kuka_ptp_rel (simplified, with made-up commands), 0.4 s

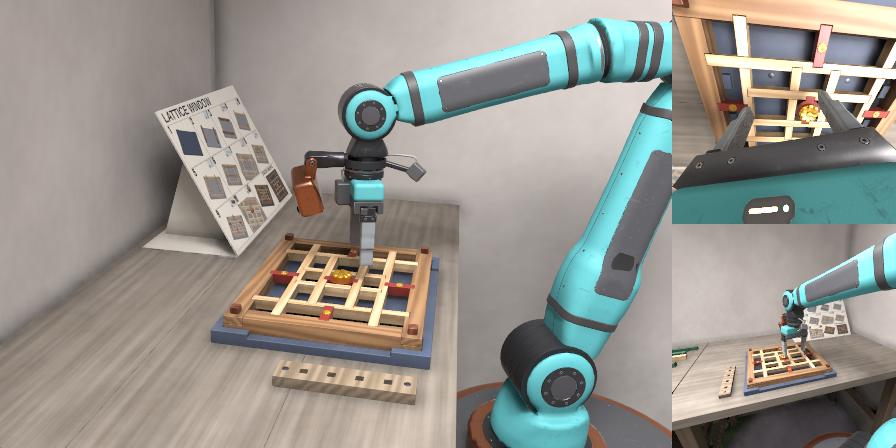R joints -10 -22 128 2 74 -2, 414 71 878, -1 4 -100, -20 98 4, 90. Camera 398 1089 1264, 5 -95 -32, -100 -7 4

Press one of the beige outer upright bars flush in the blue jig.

PTP_REL {A1 1.06, A2 -0.62, A3 1.38, A4 0.22, A5 -1.24, A6 9.78}
